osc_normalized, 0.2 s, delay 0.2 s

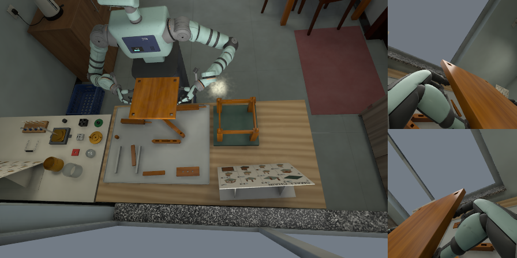R 388 -29 1091, 0 98 -21, 100 0 0, 56, tips 13 -10 103, 13 79 106, 5 37 62. L 388 208 1091, 0 -98 -20, -100 0 0, 57, tips 15 6 103, 13 -90 103, 5 -37 63. Base. Camera 949 429 2007, -37 -12 -92, -3 99 -12

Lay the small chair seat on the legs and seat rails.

[-0.002, -0.002, 0.001, 0.000, 0.000, 0.000, -0.37, 0.000, 0.000, 0.000, 0.000, 0.000, 0.000, 0.000, 0.000, 0.000, -0.002, -0.002, 0.001, 0.000, 0.000, 0.000, -0.42, 0.000, 0.000, 0.000, 0.000, 0.000, 0.000, 0.000, 0.000, 0.000, -0.010, 0.057, 0.001]
